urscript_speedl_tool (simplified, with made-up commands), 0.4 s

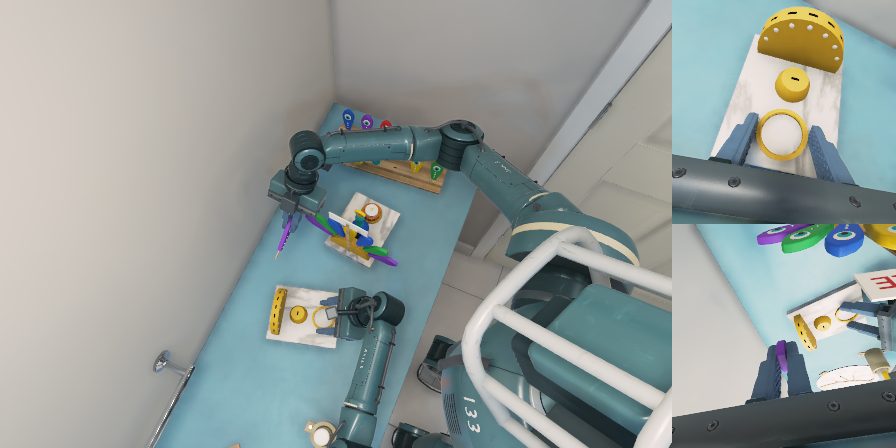R -140 963 389, -26 90 -35, 89 8 -45, 8. L -75 1130 217, -67 74 7, 12 1 99, 57. Base. Camera 1163, -4 93 37, 100 4 0

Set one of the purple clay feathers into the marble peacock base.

right: speedl(in_tool([0.016, -0.012, 0.182, -0.44, -0.18, -0.46]), a=5)
right: rq_move(255)
left: speedl(in_tool([0.000, 0.000, 0.000, 0.00, 0.00, 0.00]), a=5)
left: rq_move(146)
set_base([0.000, 0.000, 0.000])
